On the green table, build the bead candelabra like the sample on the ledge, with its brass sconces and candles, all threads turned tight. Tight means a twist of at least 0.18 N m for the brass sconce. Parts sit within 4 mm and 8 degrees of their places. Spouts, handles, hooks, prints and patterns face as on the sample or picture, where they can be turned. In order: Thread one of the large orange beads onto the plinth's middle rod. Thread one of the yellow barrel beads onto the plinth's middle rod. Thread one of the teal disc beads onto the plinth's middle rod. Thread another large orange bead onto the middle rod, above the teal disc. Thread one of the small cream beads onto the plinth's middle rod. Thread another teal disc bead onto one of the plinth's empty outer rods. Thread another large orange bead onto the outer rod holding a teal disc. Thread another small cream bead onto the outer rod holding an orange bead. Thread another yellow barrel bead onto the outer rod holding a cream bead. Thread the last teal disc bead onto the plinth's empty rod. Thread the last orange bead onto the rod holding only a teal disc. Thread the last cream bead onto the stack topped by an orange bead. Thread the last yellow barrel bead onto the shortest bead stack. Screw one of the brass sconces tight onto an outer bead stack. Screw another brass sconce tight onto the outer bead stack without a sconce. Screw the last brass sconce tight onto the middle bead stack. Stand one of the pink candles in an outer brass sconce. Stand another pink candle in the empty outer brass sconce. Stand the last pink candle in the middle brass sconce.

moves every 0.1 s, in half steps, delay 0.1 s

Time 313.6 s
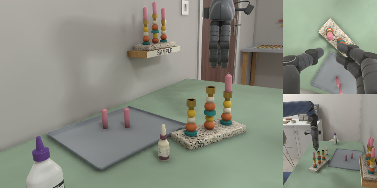C515 R558527435500600500464500407028t500475677i515525678m485525678e657427479

R398526513e411490489
R402532512e413496489
R404536511e413504489
R404540511e413510489
R403544510e412516487
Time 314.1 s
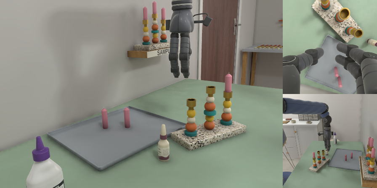C515 R531535439502600499464500407027t500475677i515524678m485524678e631422475

R406546511e414520484
R406546511e415522482
R406548511e415526482
R408550510e415532480
R412554510e419536479
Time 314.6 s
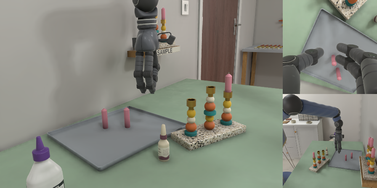C515 R505547443502600499464500407027t500475677i515524678m485524678e606425469

R420554510
R438548507e442548490
R460538504e462544497
R482520502
hold
